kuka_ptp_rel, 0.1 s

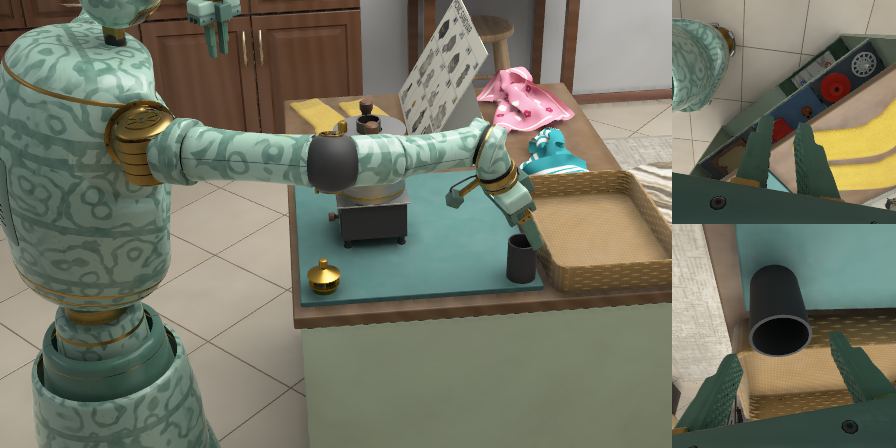R joints 110 48 -110 61 110 -64 37, 707 -435 109, 43 -3 -90, 9 100 1, 74. L joints 118 73 -79 123 162 -139 36, 401 330 257, -1 0 -100, 95 32 -1, 19. Torso joints 215. Base. Camera -177 -1683 1024, 33 79 -51, 91 -41 -4

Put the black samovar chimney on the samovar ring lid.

R: PTP_REL {A1 -1.24, A2 -0.21, A3 0.03, A4 -0.30, A5 -0.71, A6 1.38, A7 -0.28}
L: PTP_REL {A1 0.01, A2 0.07, A3 0.02, A4 0.05, A5 0.01, A6 0.00, A7 -0.02}
